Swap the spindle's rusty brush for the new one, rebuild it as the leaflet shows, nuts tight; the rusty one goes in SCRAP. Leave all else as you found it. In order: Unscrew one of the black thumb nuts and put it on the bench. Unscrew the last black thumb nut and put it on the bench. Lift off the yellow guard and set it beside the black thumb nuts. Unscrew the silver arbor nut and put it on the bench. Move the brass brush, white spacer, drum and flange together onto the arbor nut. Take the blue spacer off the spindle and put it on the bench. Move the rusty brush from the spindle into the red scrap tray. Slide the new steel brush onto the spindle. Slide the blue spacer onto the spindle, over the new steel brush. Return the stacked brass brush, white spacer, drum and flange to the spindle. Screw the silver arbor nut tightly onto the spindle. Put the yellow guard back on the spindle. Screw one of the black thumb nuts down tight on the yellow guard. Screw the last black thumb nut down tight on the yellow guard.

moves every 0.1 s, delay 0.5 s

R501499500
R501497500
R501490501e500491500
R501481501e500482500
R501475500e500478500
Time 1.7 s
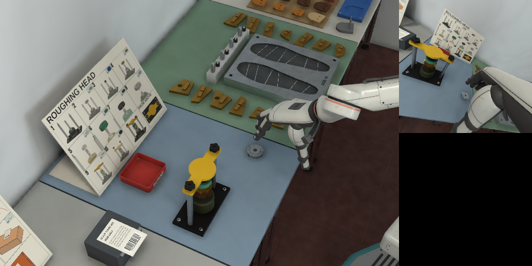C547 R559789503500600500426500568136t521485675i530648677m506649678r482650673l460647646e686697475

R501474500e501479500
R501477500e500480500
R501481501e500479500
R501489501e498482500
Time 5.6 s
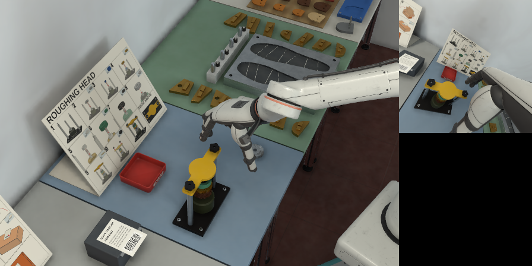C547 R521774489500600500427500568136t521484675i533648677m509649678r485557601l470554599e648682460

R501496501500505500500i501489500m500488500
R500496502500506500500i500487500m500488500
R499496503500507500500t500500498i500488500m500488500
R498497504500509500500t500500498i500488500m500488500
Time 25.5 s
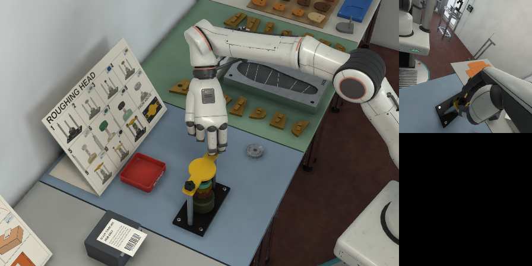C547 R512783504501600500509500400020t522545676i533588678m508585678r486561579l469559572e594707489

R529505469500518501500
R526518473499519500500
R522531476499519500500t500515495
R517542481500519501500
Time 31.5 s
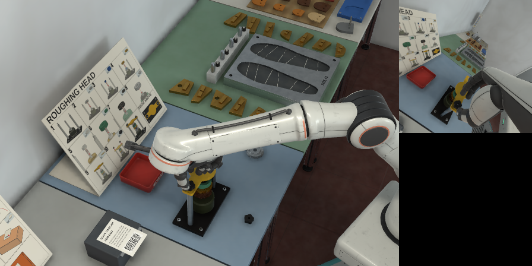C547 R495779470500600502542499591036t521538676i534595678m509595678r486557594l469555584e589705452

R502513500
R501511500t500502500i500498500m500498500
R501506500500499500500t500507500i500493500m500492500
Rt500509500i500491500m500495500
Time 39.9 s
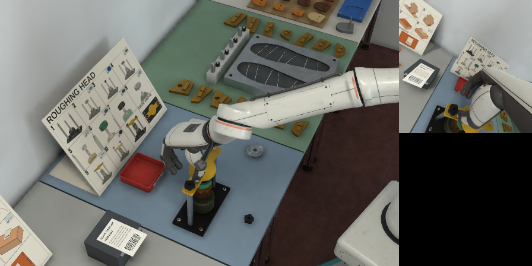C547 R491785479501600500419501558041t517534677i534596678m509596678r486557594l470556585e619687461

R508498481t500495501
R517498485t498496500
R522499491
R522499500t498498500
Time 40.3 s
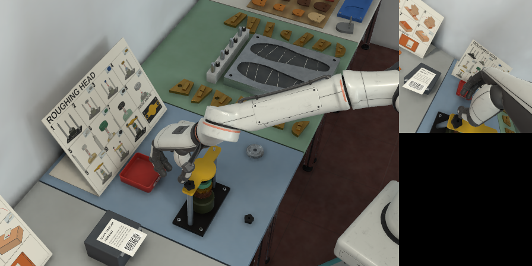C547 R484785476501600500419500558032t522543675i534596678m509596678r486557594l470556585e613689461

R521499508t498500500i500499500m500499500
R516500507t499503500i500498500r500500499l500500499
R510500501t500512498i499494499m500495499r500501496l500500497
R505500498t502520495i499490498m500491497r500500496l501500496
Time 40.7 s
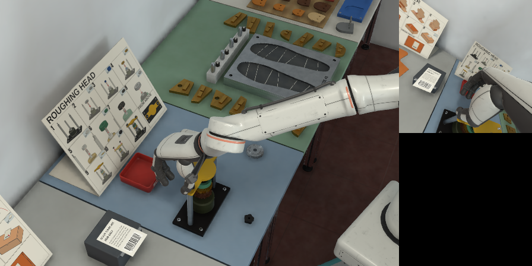C547 R488785469500600500419499558036t523538676i534596678m509596678r486557594l470556585e615689459

Rt500498500i500501500m500499500r500500501l500500501
Rt499492502i501504501
Rt499490502m500505502
Rt500496501m500502501l501500501
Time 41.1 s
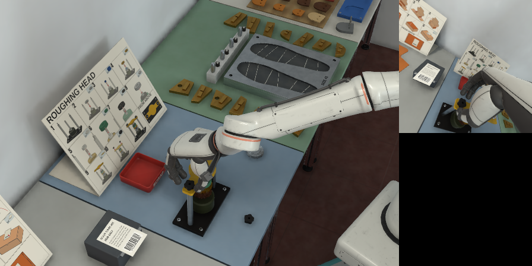C547 R495785470499600500419499558035t521539676i534595678m509595678r486557593l470556584e623686459

hold
R501499500500505500500t500501500
R501499500500517500500t500501500
R501500499500529500500
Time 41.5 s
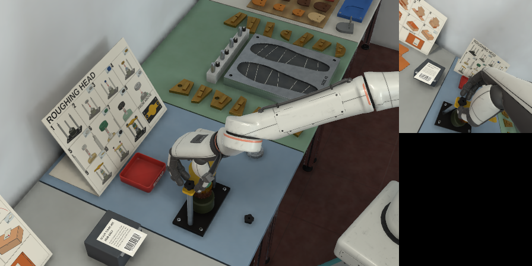C547 R496785470500600500419500558032t521540676i534594678m509593677r486557593l469556584e624686459

R500500499500537500500
R500500500501544500500
R500500500501545499500
R500500499500544499500
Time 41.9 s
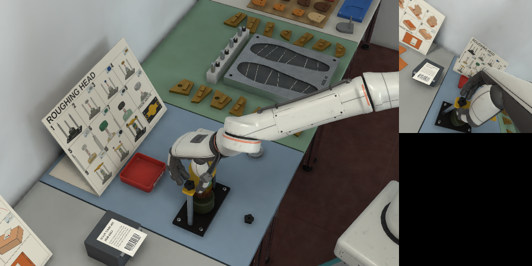C547 R496785470500600500423500563035t521538677i534594678m509594678r486557594l470556585e623686459

R501500499500544499500
R501501499500543498500
R500501499500541498500
R500501500500537499500t500505500i500495500m500495500
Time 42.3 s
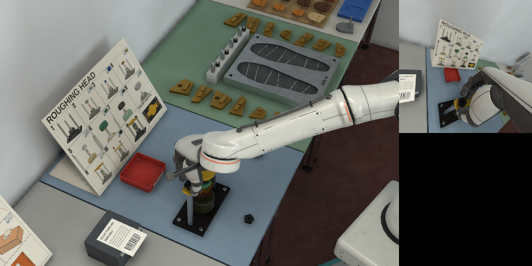C547 R496785470499600500470500596034t521539677i534594678m509594678r486557594l470556585e612690455

R501501500499532499500t500510500i500490500m500490500
R501501500499523499500t500503500i500499500m500499500
R501501500499512499500t501506498i499498499m500498499r500500498l500500498
Rt502511496i499496498m500497497r500500496l501500496
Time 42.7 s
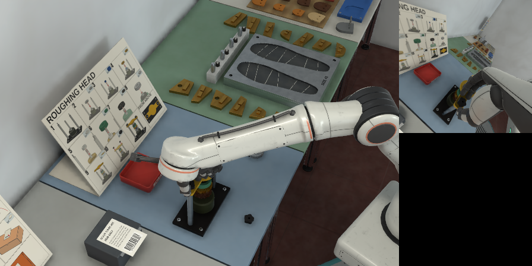C547 R496785470499600501536499593034t521539677i534594678m509594678r486557594l470556585e593702452

Rt502513496i499494498m500494497r500500496
Rt501510498i499496499m500497499r500500496l501501496
Rt501511497r500500496l501501496
Rt501512496i499495498m500497499r500501496
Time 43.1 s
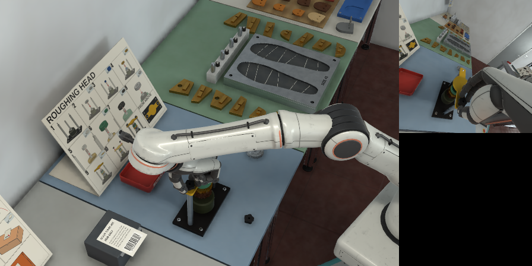C547 R495785470500600502570499571024t521544677i534589678m509589678r486557594l470556585e579715453

R502499501500495500500t501513496i499494498r500501496l500501497
R502499501500483501500t501514496i499493498m500495498r500501496l500501497
R503498501500472501500m500496499r500501496l500501497
R503498501501464501500r500501496l500501497
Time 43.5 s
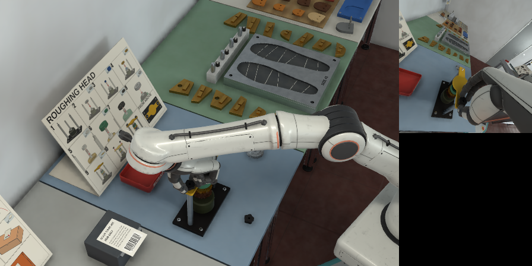C547 R495785470501600501571499571021t521546676i533589677m509587676r486557589l470556580e578717453

R502498501501460500500l500501497
R502498501500458501500r499502498l500501498
R502498501500456501500
R502498501500455501500
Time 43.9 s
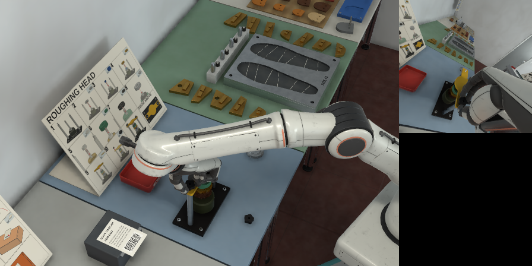C547 R495785470500600501558499582020t521546676i533588677m509586676r486558584l470558576e581713453

R502498501500454501500r500502499
R502498501500453502500
R502499501500453502500
R502498501499457502500
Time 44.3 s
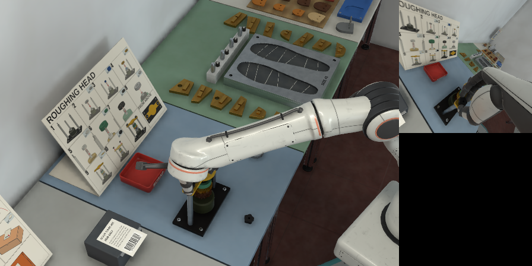C547 R495785470501600500501500600020t521546676i533588677m509586677r486559580l469559572e597699452

R502499501499464502500
R502499500499470502500
R502499500499475501500
R502499501499478501500
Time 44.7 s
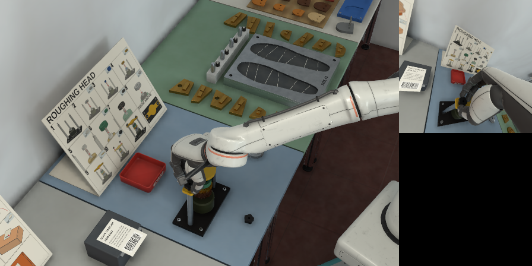C547 R496786470501600501437500577020t521546676i533588677m509586677r486561579l469559572e615689456

R501499501499480501500
R501498501499481501500
R501498500498481501500
R502499500498480501500m499494498
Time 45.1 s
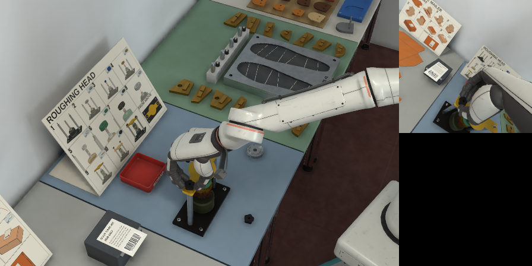C547 R496785470501600501406501535020t521547675i533589677m509587677r486561579l469559572e625685460

R502499500499480500500
R501499500499480500500
R501499500499477500500
R501499500498474500500
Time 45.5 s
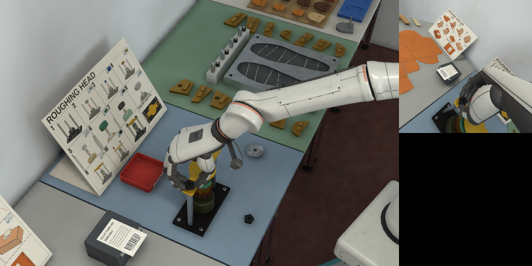C547 R496785470501600501400501506020t521547675i533589677m509587677r486561579l469559572e626685462

R501498500498471500500
R501499500499466500500
R502499500499462500500
R502499500499460500500
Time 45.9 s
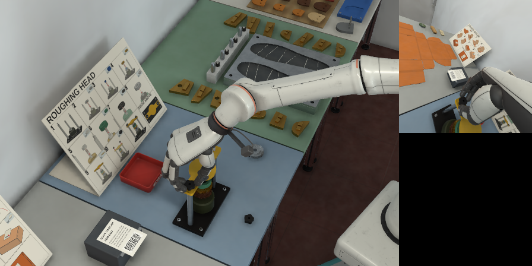C547 R496786471501600501403501475020t520547675i533589677m508587677r486561579l469559572e623686465

R501500501499457499500
R501500500499459498500
R501500500499463498500
R502499500499471498500
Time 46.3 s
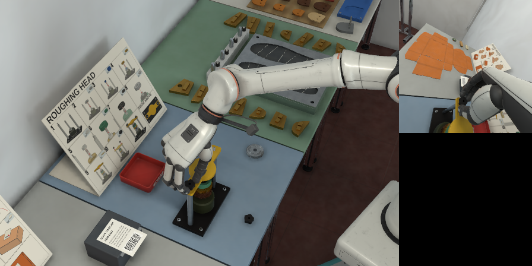C547 R496785471500600501425501434020t520547675i533589677m508587677r486561579l469559572e614690469

R502497500500485498500
R502496500
Rt503511498
R502498500t502508498i499495499m501496498
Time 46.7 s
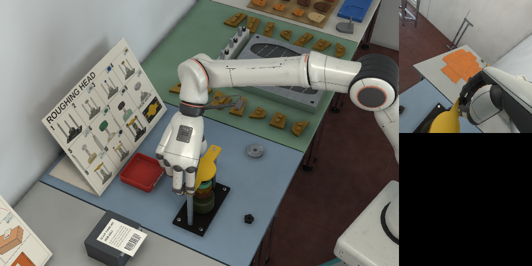C547 R495785471499600501478501402019t520547675i533588677m508587677r486561579l469559572e598699475

Rt502510498i499494499
Rt502513496m500495498
R502498500t501509498i499496499m500497499
R502493500
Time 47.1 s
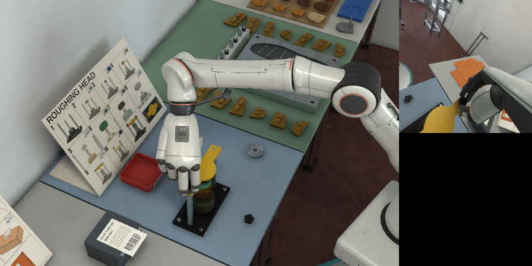C547 R496784471500600500498500400019t520547675i533588677m508587677r486561579l469559572e590706477

R504487499500502500500t501508498
R510483497500505500500
R520484493500508500500
R532487487500512500500t501509497i500494498
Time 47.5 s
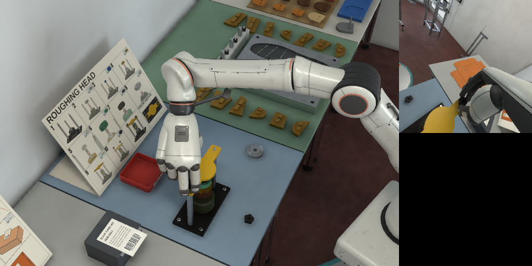C547 R496784471501600500498501400020t521546676i533588678m509587677r486561579l469559572e589706477

R539494484500514500500t501511497m500496498
R535502486500512501500t501512497i499493498m500495498
R528514489500512500500t501513497
R523528491500513500500
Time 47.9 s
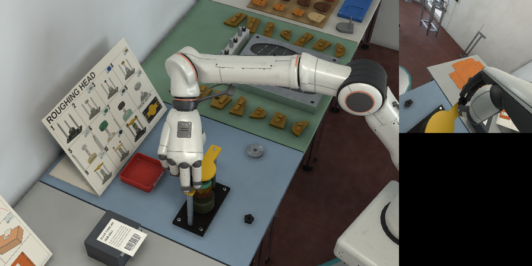C547 R498779470501600500493501400020t521546676i533589678m509587677r486561579l469559572e592704476

R520539492499513500500
R517546494499513500500
R512549497500512501500
R507550498500511501500
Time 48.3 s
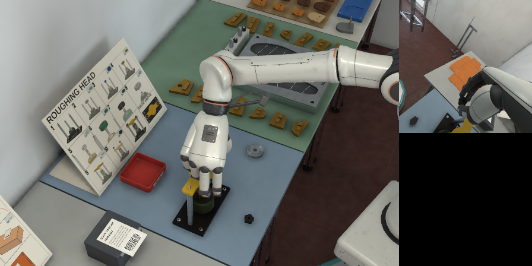C547 R513779464501600501474501404020t522546676i534588678m509587677r486561579l469559572e611691471

R506552499500511501500
R504551500500510501500
R503547500501509502500
R502541500501507502500
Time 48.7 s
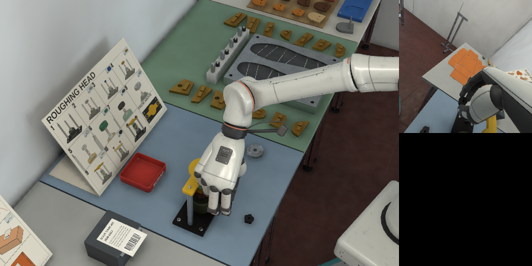C547 R521796461502600500455501411020t522547676i534589678m509587677r486561579l469559572e620687468

R501530500500505501500
R501518501
R500509501t500507498i499495499m500497499
Rt500501500i500499500m500499500
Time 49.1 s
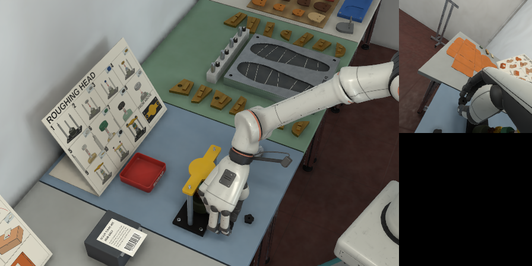C547 R523819460502600500441501419020t522547676i534589678m509587677r486561579l469559572e615689469

Rt500499500i500501500m500501500
Rt500499500i500502500m500502500
Rt500498500i500502500m500502500
Rt500498500i500503500m500503500
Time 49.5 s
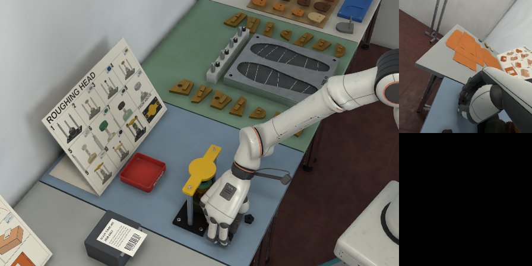C547 R523831460502600500436501423020t522547676i534589678m509587677r486561579l469559572e609692471

R501499500t500496500i500504500m500504500
Rt500496500i500502500m500503500r500498503l501498503
Ri500501500r500496505l500498505
R501497500t500498500m500501501r500497509l501496506
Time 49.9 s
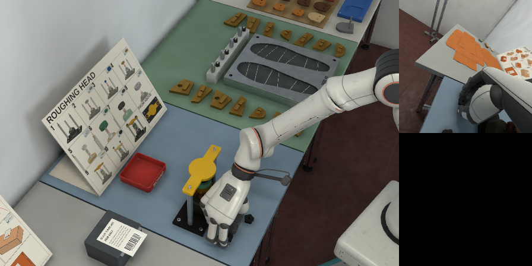C547 R523831460501600500436501423024t521545677i534591678m509589677r486561579l469559572e608692471

R501492500r500499506l501498507
R501482500500502501500t500495500i500504500m500505501r500500504l501500505
R501469500500505500500t500490500i500509500m500510500r500500503l500501504
R502457500500508500500t500486500i500514500m500514500r500500503l501500503
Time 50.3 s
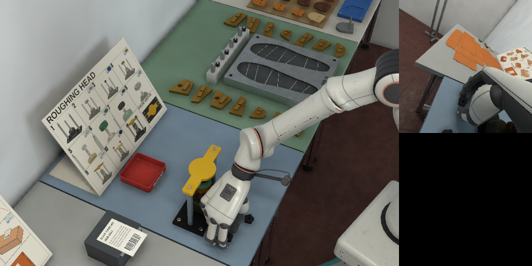C547 R523831460501600500436501423031t521541677i534594678m509593677r486560581l469558574e608692471

R502450499500511500500t500483500i500516500m500516500r500500503
R502446499500513500500t500483500i500516500m500516500r500500503l501500502
R501447500500513499500l500500501
R500446500500513499500
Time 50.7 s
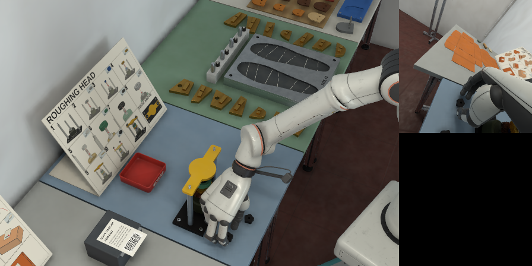C547 R523826460501600500435500424037t521537677i534596678m509596678r486558589l469556581e611691470

R501446500500513499500
R501447500501513500500
R500452502501513500500
R497460506500514499500
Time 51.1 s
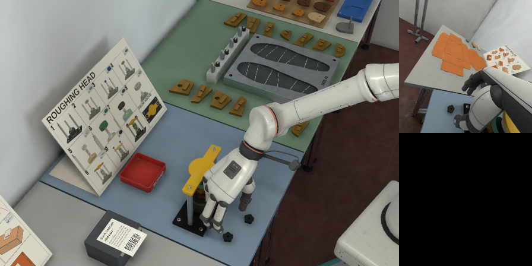C547 R523805460500600500422500437077t521517677i534616678m509616678r486558593l470556584e627685465

R493472513500517499500
R487483520500519500500
R482492528500523500500
R479498534501526500500
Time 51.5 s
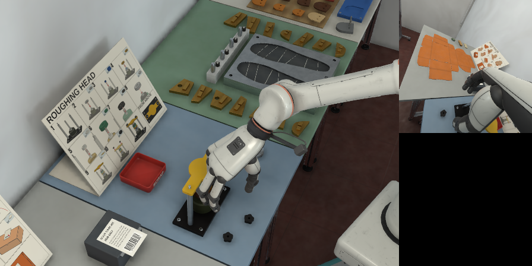C547 R523782460500600500411500454084t521514677i534618678m509619678r486558593l470555585e643682461

R478501536501527500500
R479502534501526501500
R481505531502524501500
R485511524502521500500
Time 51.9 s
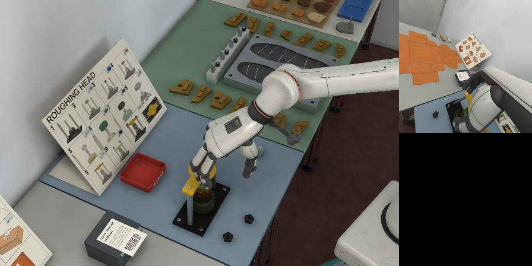C547 R518771466500600499402500479084t521514677i534618678m509619678r486558593l470555585e648682460

R491523516502517500500
R495532509502513501500
R499535503502508501500
R501532501501505500500
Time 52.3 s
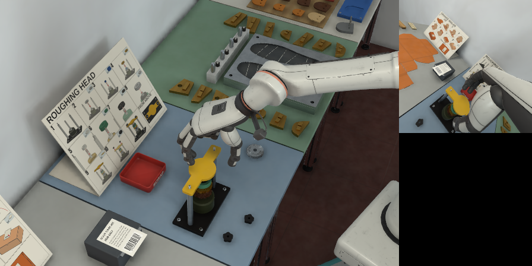C547 R508772481500600499402501519084t521514677i534618678m509619678r486558593l470555585e641683461

R502522500
R502511500t500506500i500496500m500495500
R502503500t500512500i500490500m500490500
Rt500513500i500488500m500488500
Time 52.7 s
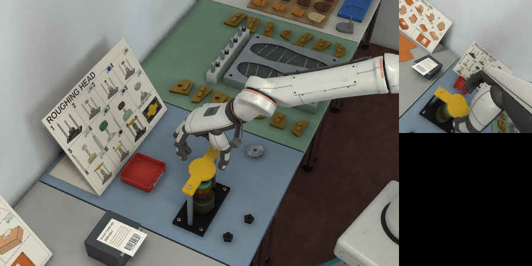C547 R504782487500600499409500541084t521514677i534618678m509619678r486558593l470555585e634683462

Rt500501500i499500500m500500499
Rt501509499i499497499m500497498r500500498l501500498
R502500500t502522496i499491498m500492497r500500496l501500496
Rt502528495i499486498m500487497r500500496
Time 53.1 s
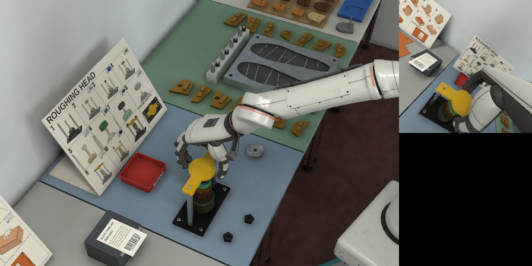C547 R504790487500600500410500544079t521516677i534616678m509616678r486558593l470555585e630684463

Rr500500496l501501496
Rt502529495i498482498m499483497r500500496l501501496
R501497501r500501496
R501491501r500501496l500501497
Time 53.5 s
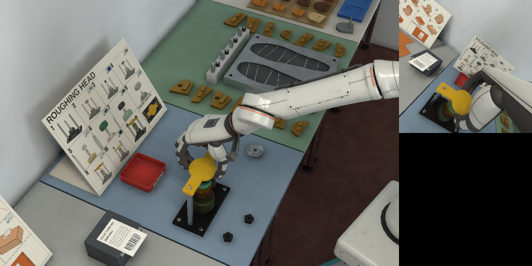C547 R504790487500600500410500544070t521522677i534613678m509613677r486558592l470555584e630684463

R502483500t502530494i498484498m500485497r499501496l500501497
R503476499
R508475495500502500500r499501496l500501497
R520479486500505500500
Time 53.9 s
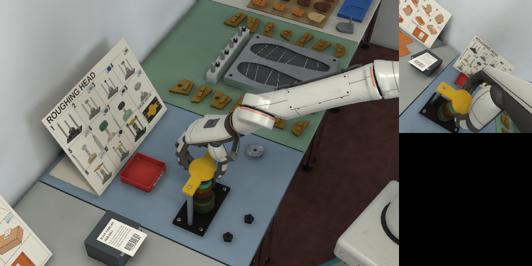C547 R504790487500600500410500544068t521523676i534612678m509612677r486557587l470556578e630684463

R530485478500506500500
R536492473500507500500r500502499l500501499
R536501473500507499500
R532513476500507499500
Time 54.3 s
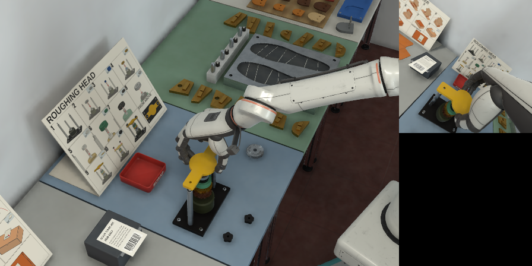C547 R505783487500600500410500544068t520523676i534612678m508612678r486558583l470558575e632684462

R526526481500507499500
R520540485499506498500
R516549489499506498500
R511553493499506499500
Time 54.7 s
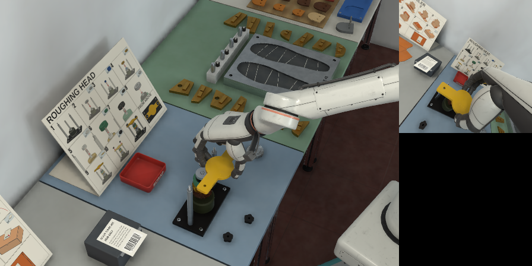C547 R517778477499600500415499553068t520523676i534612678m508612678r486560580l469559573e646682460

R508553495500506499500
R505553497500505500500
R503552498500505500500
R503545499500504500500
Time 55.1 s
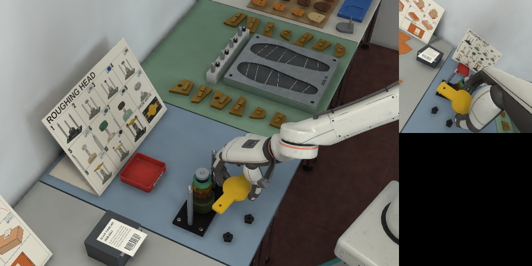C547 R528792469500600500421500561068t521523676i534612678m508612678r486560580l469559573e651682460

R502533500500503501500
R502521501
R501510501t502518497i499490499m500491498
Rt500503500i500498500m500498500
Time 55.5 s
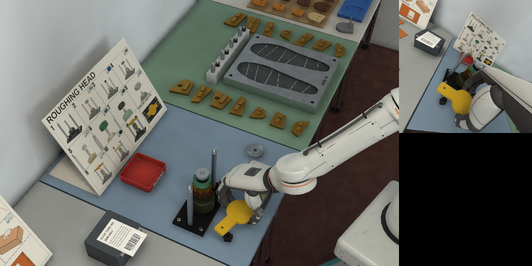C547 R531816467501600500426501568068t521523676i534612678m508612678r486560580l469559573e638683459

R500499500t500499500i500501500m500501500
Rt500499500i500502500m500502500
Rt500499500i500502500m500502500
Rt500498500i500503500m500502500
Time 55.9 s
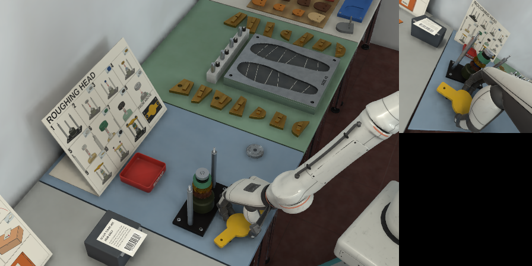C547 R532829467501600499429501570068t521523676i534612678m508612678r486560580l469559573e625685457

Rt500493500i500507500m500506500r500499502l501498503
Ri500505500m500505500r500495505l501497504
Ri500502500r500498509l501497508
Rt501499500r500499506
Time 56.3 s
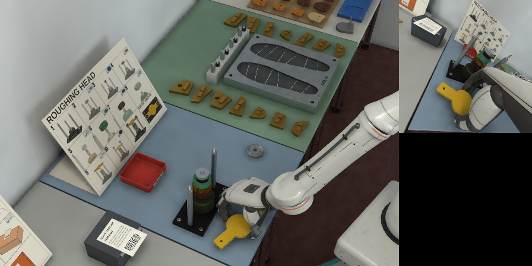C547 R531829467501600500429501570072t521520677i534614678m508614678r486560580l469559573e624686457

Rr500500504l501499505
R501495500r500500503
R501488500t500502500i500498500m500498500r500500505l501500504
R501475501500504500500t500508500i500493500m500493500l500500503
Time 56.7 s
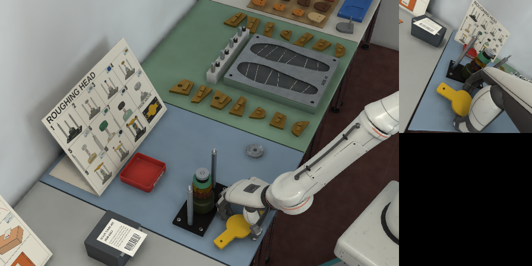C547 R531829467501600500429501570084t520514677i534620678m509619678r486557584l469557576e624686457

R501463501500510500500t500512500i500488500m500488500
R500454501500517500500t500512500i500488500m500488500
R498448501500522500500t500510500i500488500m500488500
R495447503500527499500t500509500i500495500m500495500
